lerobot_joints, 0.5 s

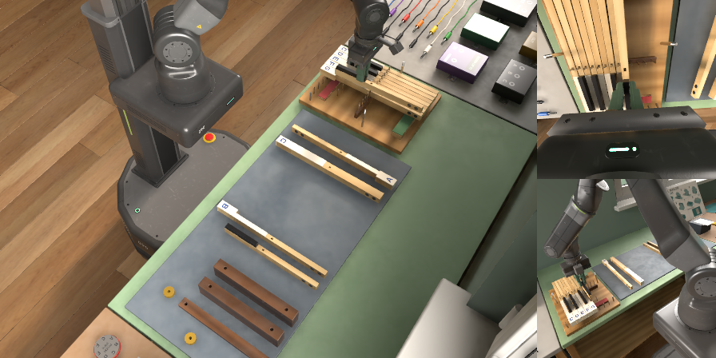R joints -43 40 91 -2 48 44, 462 281 112, 4 0 -100, 1 -100 0, 10. Torso joints 405. Base. Camera 918 -766 1258, -33 45 -83, 81 59 -1
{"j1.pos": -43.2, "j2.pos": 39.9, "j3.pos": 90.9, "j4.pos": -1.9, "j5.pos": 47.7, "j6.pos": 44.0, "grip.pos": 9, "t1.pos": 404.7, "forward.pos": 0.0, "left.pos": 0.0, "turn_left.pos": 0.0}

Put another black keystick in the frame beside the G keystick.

{"j1.pos": -43.3, "j2.pos": 41.1, "j3.pos": 91.3, "j4.pos": -2.1, "j5.pos": 45.9, "j6.pos": 44.1, "grip.pos": 0, "t1.pos": 404.8, "forward.pos": 0.0, "left.pos": 0.0, "turn_left.pos": 0.0}
